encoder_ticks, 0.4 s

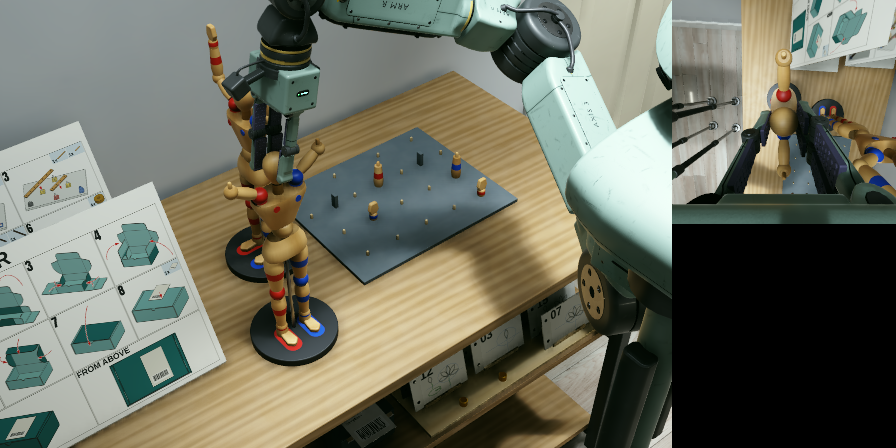R joints 25 114 -65 92 -59 100 -15, 630 257 341, -1 21 -98, 100 5 0, 31. Torso joints 605. Base. Camera -206 700 1058, 63 -40 -66, -57 -82 -5
2336,3349,1305,3095,1372,3185,1881,31,605,0,0,2048

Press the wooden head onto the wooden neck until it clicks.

2338,3339,1297,3109,1365,3174,1883,0,605,0,0,2048
